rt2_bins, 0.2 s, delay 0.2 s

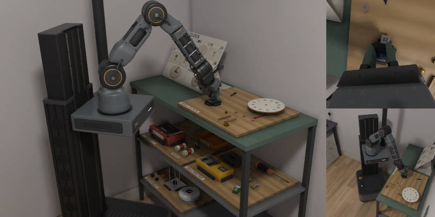R 448 306 67, 18 54 -82, 95 -33 0, 27. Base. Camera 793 -1488 765, -30 87 -39, 95 31 -4

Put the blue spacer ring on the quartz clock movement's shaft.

0 129 128 124 128 128 128 255 128 128 128
